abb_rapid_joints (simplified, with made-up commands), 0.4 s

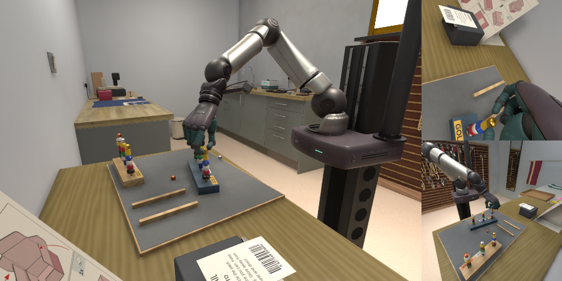R joints 45 43 67 101 -34 31 -16, 557 106 119, -1 -1 -100, 70 71 -1, 12, tips 17 28 107, 18 66 108, 6 43 74, -10 40 66, -21 39 59. Torso joints 659. Base. Camera 704 667 334, -27 -92 -30, -96 29 -2
MoveAbsJ [45.4,43.4,67.5,101.4,-33.5,30.8,-16.5], v10, fine, tool0;
g_MoveTo 12.3;
Set_thumb [17.3,27.6,106.8];
Set_index [17.5,66.4,108.2];
Set_middle [6.3,43.4,74.4];
Set_ring [-10.2,40.4,65.6];
Set_little [-21.3,38.8,59.4];
Set_torso [659.2];
Set_base [0.0,0.0,0.0];

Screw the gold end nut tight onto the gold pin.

MoveAbsJ [40.6,68.1,82.5,78.9,-32.7,71.4,-69.0], v300, fine, tool0;
g_MoveTo 12.2;
Set_thumb [17.0,27.0,106.8];
Set_index [17.8,66.0,108.3];
Set_middle [6.3,43.5,74.6];
Set_ring [-10.3,40.3,65.7];
Set_little [-20.9,38.9,59.5];
Set_base [0.0,-0.1,0.0];
